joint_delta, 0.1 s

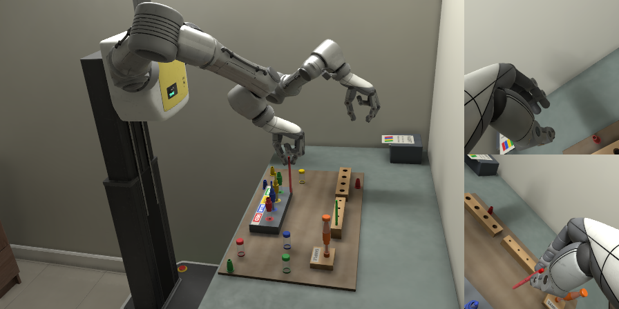R joints 106 72 -118 121 -127 38 -103, 554 -227 232, 1 0 -100, 96 26 1, 0, tips 17 38 134, 17 59 136, 7 47 79, -11 43 69. L joints 53 17 -35 92 19 -96 49, 740 61 257, 0 0 -100, -100 0 0, 30, tips 15 -28 134, 26 -73 135, 7 -74 135, -11 -44 71. Torso joints 851. Camera 770 -1354 793, -29 86 -42, 95 28 -10

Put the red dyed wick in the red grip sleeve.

R511557473557486479462500t500502499i500498499m500500500r500500500 L500500500499500501500499t500499500i500501500m500501500r500500499
